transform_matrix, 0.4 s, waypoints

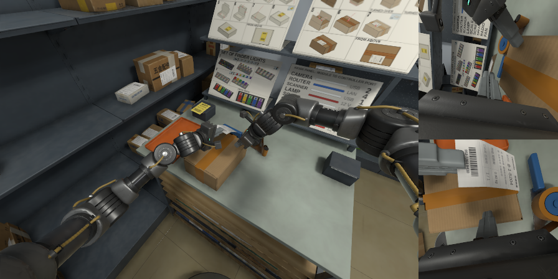R 653 -128 147, 29 40 -87, 81 -58 0, 0. L 683 -47 202, 72 -62 -32, -24 21 -95, 0. Base. Head 0 45. Camera 132 1 698, 71 0 -71, 0 -100 0
right matrix: 0.502 0.814 0.292 0.653 0.706 -0.581 0.405 -0.128 0.499 0.003 -0.866 0.147; gripper: 0.000
left matrix: -0.655 -0.238 0.717 0.683 -0.755 0.208 -0.621 -0.047 -0.002 -0.949 -0.316 0.202; gripper: 0.000
base: 0.000 0.000 0.000
head: 0.001 0.785

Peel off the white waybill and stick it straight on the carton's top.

right matrix: 0.502 0.814 0.293 0.652 0.705 -0.581 0.406 -0.130 0.500 0.003 -0.866 0.146
left matrix: -0.654 -0.238 0.718 0.683 -0.756 0.209 -0.620 -0.049 -0.003 -0.949 -0.317 0.203
base: 0.004 0.000 0.048
